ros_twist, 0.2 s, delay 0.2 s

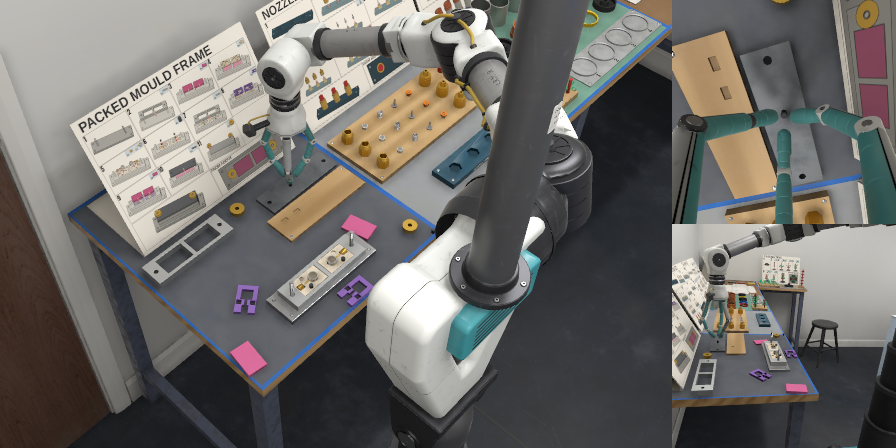R 624 -308 844, -1 0 -100, 71 -71 0, 15, tips 0 -14 199, 12 7 199, -12 7 199. Base. Camera -283 517 2182, 43 -46 -78, -72 -69 1

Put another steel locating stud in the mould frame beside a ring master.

twist: {linear: {x: 0.000, y: -0.004, z: -0.036}, angular: {x: 0.02, y: -0.01, z: -0.02}}
gripper: {position: 0.015}
thumb: {thumb_x: 0.000, thumb_y: 0.000, thumb_z: 0.000}
index: {index_x: 0.000, index_y: 0.000, index_z: 0.000}
middle: {middle_x: 0.000, middle_y: 0.000, middle_z: 0.000}
cmd_vel: {linear: {x: 0.000, y: 0.000}, angular: {z: 0.00}}
